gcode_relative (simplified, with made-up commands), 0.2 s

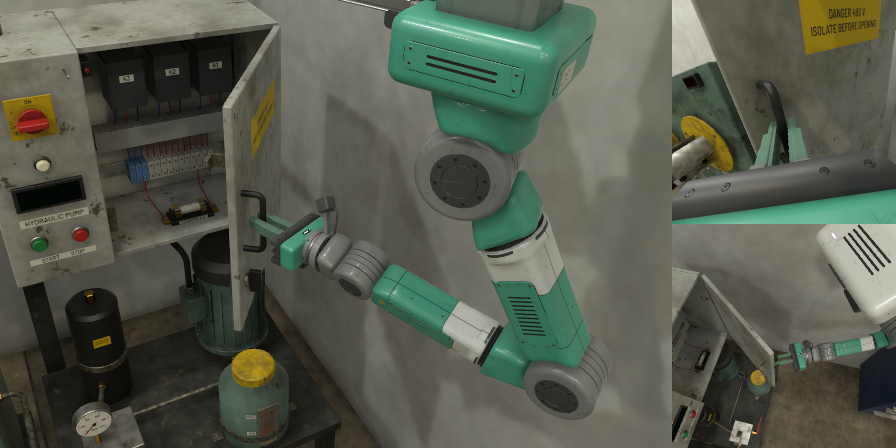R 382 -61 1243, 100 -8 -1, -8 -100 0, 12. Base. Camera -222 709 1922, 41 -71 -57, -85 -53 5

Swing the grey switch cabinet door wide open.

G91 G1 X-34.4 Y-23.2 Z0.3 A0.0 B-0.2 C6.0 S0.0
